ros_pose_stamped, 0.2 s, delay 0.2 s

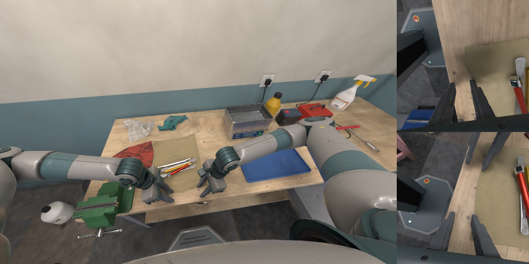R 341 -54 922, -8 37 -93, 99 15 -2, 36. L 335 90 925, -10 -38 -92, 99 5 -13, 32. Base. Head -8 48. Camera 133 -11 1577, 66 -9 -75, -14 -99 0
right_pose: {position: {x: 0.3406, y: -0.0543, z: 0.9216}, orientation: {x: -0.641, y: -0.743, z: -0.116, w: 0.151}}
right_gripper: {position: 0.0360}
left_pose: {position: {x: 0.3348, y: 0.0900, z: 0.9247}, orientation: {x: 0.666, y: 0.719, z: -0.176, w: 0.092}}
left_gripper: {position: 0.0319}
base: {forward: 0.0000, left: 0.0000, turn_left: 0.000}
head: {pan: -0.140, tilt: 0.839}

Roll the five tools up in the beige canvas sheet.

right_pose: {position: {x: 0.3504, y: -0.0685, z: 0.9543}, orientation: {x: -0.659, y: -0.733, z: -0.086, w: 0.146}}
left_pose: {position: {x: 0.3469, y: 0.1066, z: 0.9565}, orientation: {x: 0.674, y: 0.715, z: -0.171, w: 0.075}}
base: {forward: -0.0001, left: 0.0000, turn_left: 0.000}
